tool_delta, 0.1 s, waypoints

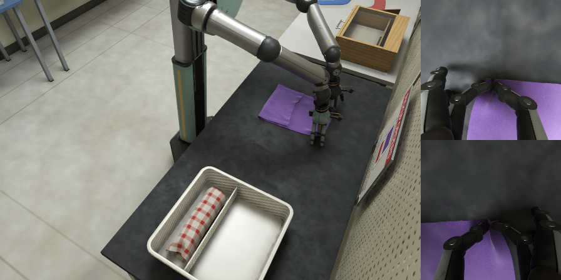R 545 1129 1010, 24 96 -14, -50 0 -87, 1, tips 0 -12 143, 23 78 145, 0 7 143, -23 84 143. L 648 1129 1187, 26 96 -14, -50 1 -87, 0, tips 0 10 143, 23 -83 143, 0 -6 144, -23 -81 143. Base. Camera 1147, 0 76 65, 100 0 0

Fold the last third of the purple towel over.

R497499499500500500499t500506498i500500500m500491497r500498501 L498501497499499500501t500493497i500501501m500509497r500503502 B500500500
